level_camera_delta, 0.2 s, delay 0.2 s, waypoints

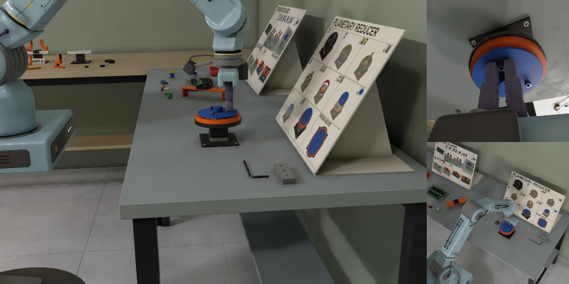R 31 265 1158, 1 100 0, -5 0 -100, 7. Camera 349, -1 29 96, 100 2 0

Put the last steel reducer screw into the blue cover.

R501501500501549500506
